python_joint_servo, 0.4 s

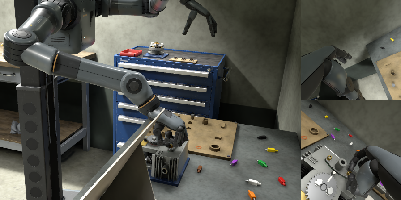R joints -10 75 -6 98 61 -38 20, 523 -542 84, 5 2 -100, 99 -11 5, 0, tips 17 36 107, 25 56 109, 6 44 67, -13 41 59. L joints 80 39 -57 104 55 -95 74, 606 -12 363, 0 0 -100, -100 0 0, 96, tips 17 13 122, 29 -106 123, 6 -107 125, -18 -107 121. Torso joints 746. Base. Camera 523 -1417 522, -7 95 -32, 99 9 4
right.servo_j([-0.182, 1.314, -0.107, 1.718, 1.066, -0.660, 0.357])
right.gripper.move(0.000)
right.move_thumb(0.017, 0.036, 0.107)
right.move_index(0.025, 0.056, 0.109)
right.move_middle(0.006, 0.044, 0.067)
right.move_ring(-0.013, 0.041, 0.059)
left.servo_j([1.404, 0.682, -0.993, 1.809, 0.956, -1.657, 1.285])
left.gripper.move(0.096)
left.move_thumb(0.017, 0.013, 0.122)
left.move_index(0.029, -0.106, 0.123)
left.move_middle(0.006, -0.107, 0.125)
left.move_ring(-0.018, -0.107, 0.121)
torso.move(0.746)
base.move(0.000, 0.000, 0.000)

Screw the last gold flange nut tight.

right.servo_j([-0.069, 1.048, -0.143, 1.772, 0.359, -1.195, 1.274])
right.move_thumb(0.019, 0.045, 0.103)
right.move_index(0.024, 0.047, 0.104)
right.move_middle(0.006, 0.044, 0.065)
right.move_ring(-0.013, 0.042, 0.057)
left.servo_j([1.405, 0.680, -0.995, 1.804, 0.955, -1.656, 1.284])
base.move(0.000, 0.000, -0.001)
